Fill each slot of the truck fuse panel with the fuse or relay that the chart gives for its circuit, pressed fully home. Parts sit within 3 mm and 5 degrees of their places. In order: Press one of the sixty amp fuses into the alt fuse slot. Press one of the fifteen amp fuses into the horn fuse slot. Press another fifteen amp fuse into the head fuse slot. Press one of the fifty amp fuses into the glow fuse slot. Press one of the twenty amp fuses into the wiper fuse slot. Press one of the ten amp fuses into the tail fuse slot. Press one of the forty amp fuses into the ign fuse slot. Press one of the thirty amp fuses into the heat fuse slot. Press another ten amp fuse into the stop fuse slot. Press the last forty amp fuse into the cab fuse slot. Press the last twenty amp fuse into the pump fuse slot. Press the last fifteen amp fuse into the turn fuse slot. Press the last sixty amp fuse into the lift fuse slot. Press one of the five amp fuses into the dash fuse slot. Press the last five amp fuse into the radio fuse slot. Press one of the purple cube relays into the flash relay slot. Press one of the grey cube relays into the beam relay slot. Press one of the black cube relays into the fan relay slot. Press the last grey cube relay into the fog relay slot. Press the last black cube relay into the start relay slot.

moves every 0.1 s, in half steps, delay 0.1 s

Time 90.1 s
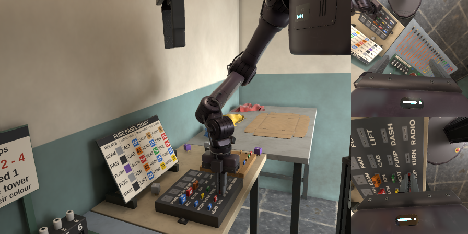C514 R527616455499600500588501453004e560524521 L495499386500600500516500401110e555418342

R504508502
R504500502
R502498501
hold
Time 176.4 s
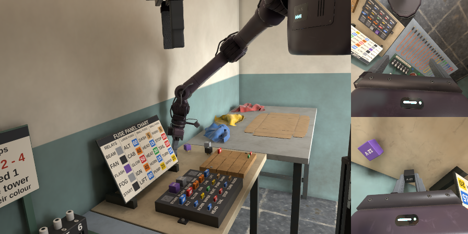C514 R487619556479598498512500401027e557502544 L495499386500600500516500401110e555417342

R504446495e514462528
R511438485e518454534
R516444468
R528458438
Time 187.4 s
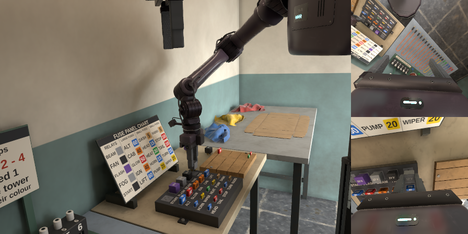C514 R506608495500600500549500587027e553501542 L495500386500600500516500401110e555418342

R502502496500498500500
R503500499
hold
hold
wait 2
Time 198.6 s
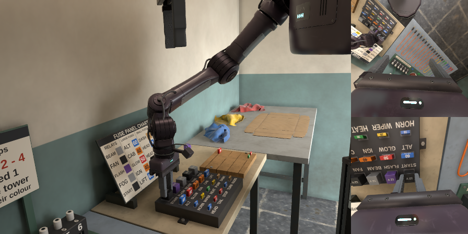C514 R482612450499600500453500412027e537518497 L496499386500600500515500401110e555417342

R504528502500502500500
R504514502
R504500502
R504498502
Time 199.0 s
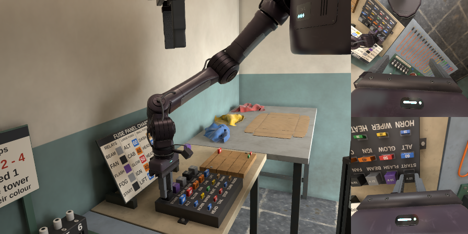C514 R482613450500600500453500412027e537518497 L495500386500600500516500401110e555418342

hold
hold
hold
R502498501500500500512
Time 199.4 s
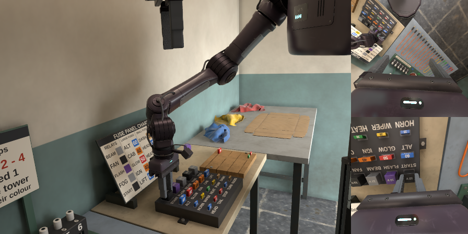C514 R482613450500600500453500412027e537518498 L495500386500600500516500401110e555417342

hold
hold
hold
R504492500
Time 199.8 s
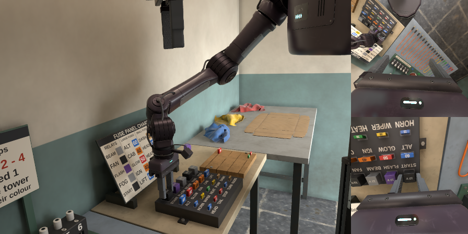C514 R482613450500600500453500412039e537518498 L495499386500600500516500401110e555417342

R504460500
R504428500499500502520
R512416503499500506500
R525418509497500512540
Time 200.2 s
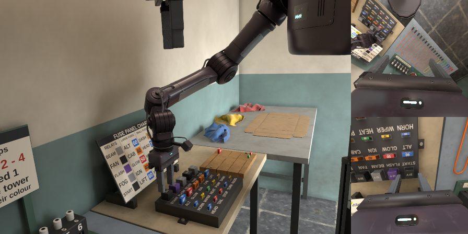C514 R482604450499600500453499412053e538518501 L495500386500600500516500401110e555417342

R540428513493500521540e539504574
R553438519491500529537
R561444521490500533500
R564446520488500536500
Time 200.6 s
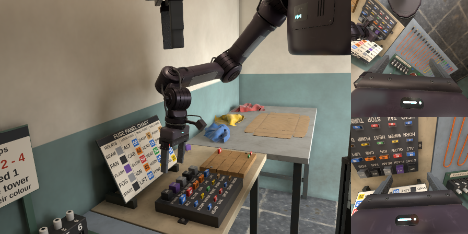C514 R490589453484599495454488412102e546519517 L495500386500600500516500401110e555417342

R560454518487500534500
R551468514490500526500
R538480508494500519500
R524492504494498513500
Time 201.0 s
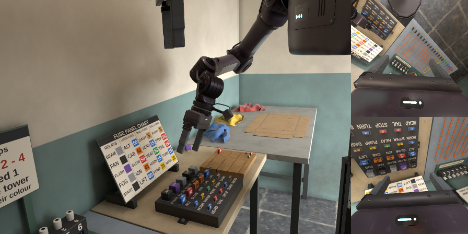C514 R502579457461591487458470414110e562512538 L495499386500600500516500401110e555417342

R512498503497498507500
R506500501
hold
hold
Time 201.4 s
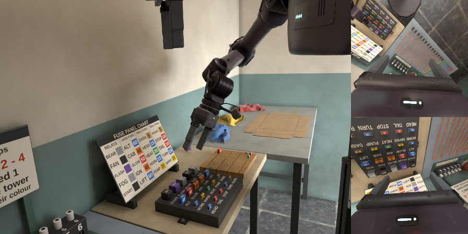C514 R505578458456588485461465415110e565507543 L495500386500600500516500401110e555418342

hold
R503498499
R503498499
hold
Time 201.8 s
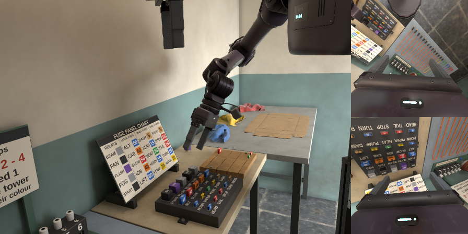C514 R505578458456588484461465415110e565507544 L495500386500600500516500401110e555417342

hold
hold
hold
hold
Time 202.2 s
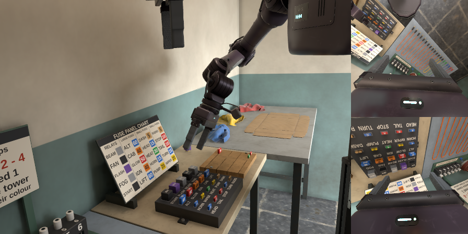C514 R505578458456588484461465415110e565507544 L495500386500600500516500401110e555417342

done
